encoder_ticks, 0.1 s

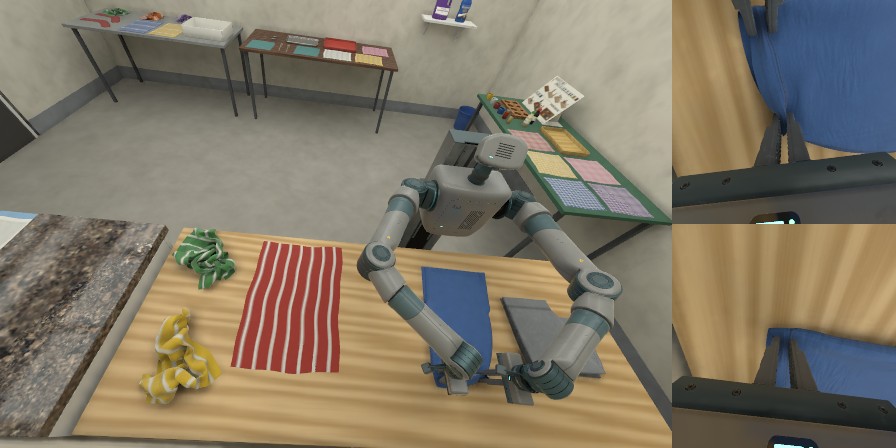R joints 98 30 -99 77 -73 77 -45, 716 -147 822, 0 23 -97, -100 1 0, 16. L joints 102 5 -111 57 119 -82 -43, 708 -4 817, -14 -7 -99, -99 1 13, 10. Torso joints 532. Base. Camera 865 -602 1752, -63 5 -77, -5 99 11
3160,2390,921,2926,1215,2920,1540,16,3203,2105,789,2700,3403,1114,1554,10,532,0,0,2048

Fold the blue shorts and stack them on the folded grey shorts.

3171,2369,915,2900,1213,2944,1538,35,3209,2149,801,2772,3390,1175,1585,5,532,0,0,2048
